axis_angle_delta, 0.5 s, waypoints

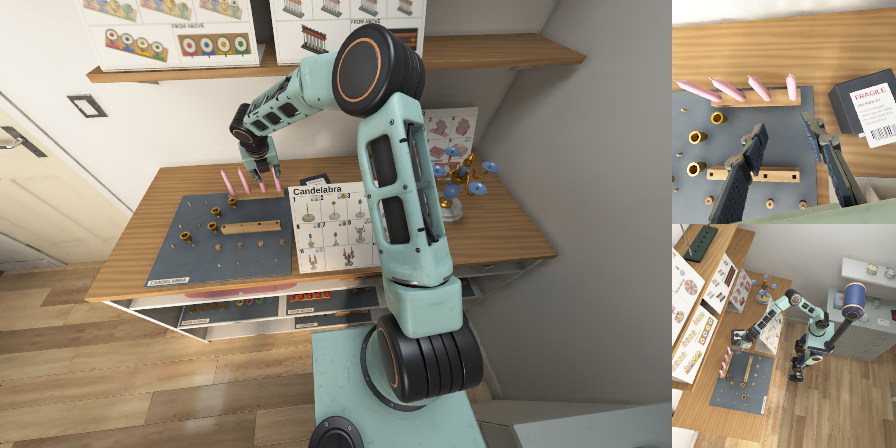R 631 295 189, 43 9 -90, 22 -98 1, 51. Base. Head -7 53. Camera -6 127 716, 60 -7 -80, -11 -99 0

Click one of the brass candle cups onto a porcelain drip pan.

position: 2.4 17.3 -9.7; rotation: 0.07 -0.13 0.99 13.6
